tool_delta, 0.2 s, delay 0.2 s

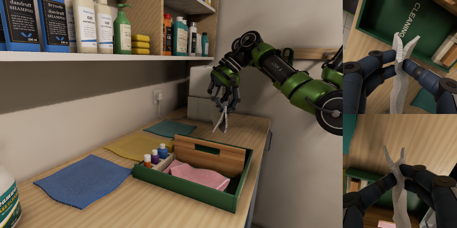R 219 185 899, 0 100 0, 99 0 -10, 2, tips 0 -11 143, 12 6 146, -12 11 145. L 201 184 733, 1 100 3, -99 0 10, 4, tips 0 11 143, 12 -12 146, -12 -9 146. Base. Camera 386, 1 27 96, 100 -2 0

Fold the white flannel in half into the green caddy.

R428453487501502474498t500509496i500491496m500495498 L568511488499496474496t500492496i500507497m500508497
